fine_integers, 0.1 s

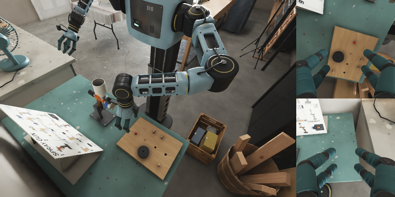R 380 -440 1070, 71 3 -71, 3 -100 -1, 36, tips 19 -26 131, 19 26 131, -19 26 131, -19 -26 131. L 463 205 1013, 0 0 -100, -94 -33 0, 67, tips 19 42 131, 19 -41 131, -19 -41 131, -19 41 131. Base. Camera 677 471 1559, -53 -40 -75, -64 77 4
37986,-43989,106990,-28786,-412,-11931,3614,1884,-2610,13090,1857,2624,13066,-1857,2567,13080,-1857,-2576,13104,46256,20475,101342,25583,-18153,-24,6662,1886,4153,13146,1857,-4130,13125,-1857,-4089,13117,-1857,4135,13116,0,0,0

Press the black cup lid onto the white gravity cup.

38009,-43985,106996,-28798,-413,-11944,3638,1889,-2633,13086,1857,2627,13038,-1857,2562,13058,-1857,-2577,13109,46468,25407,95298,26715,-16602,-46,6691,1893,4254,13146,1857,-4099,13125,-1857,-4133,13115,-1857,4149,13113,-2,-4,0
